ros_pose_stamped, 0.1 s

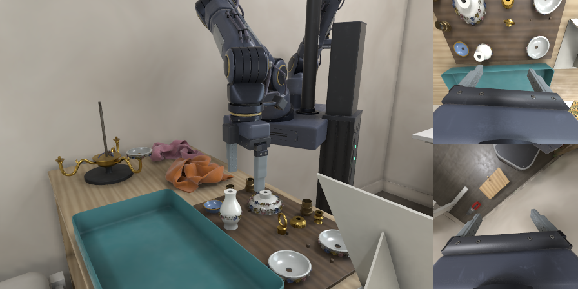R 42 -439 346, 0 0 -100, 87 50 0, 110. L -104 692 176, 1 0 -100, -84 54 0, 100. Base. Camera -380 1233 430, 51 -81 -29, -85 -53 -2
right_pose: {position: {x: 0.0417, y: -0.4387, z: 0.3462}, orientation: {x: 0.500, y: 0.866, z: 0.001, w: 0.000}}
right_gripper: {position: 0.1100}
left_pose: {position: {x: -0.1042, y: 0.6925, z: 0.1761}, orientation: {x: -0.479, y: 0.878, z: -0.001, w: 0.003}}
left_gripper: {position: 0.1004}
base: {forward: 0.0000, left: 0.0000, turn_left: 0.000}

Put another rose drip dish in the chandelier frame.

right_pose: {position: {x: 0.0418, y: -0.4388, z: 0.3461}, orientation: {x: 0.500, y: 0.866, z: 0.001, w: 0.000}}
left_pose: {position: {x: -0.1620, y: 0.7110, z: 0.1721}, orientation: {x: -0.444, y: 0.896, z: 0.002, w: 0.001}}
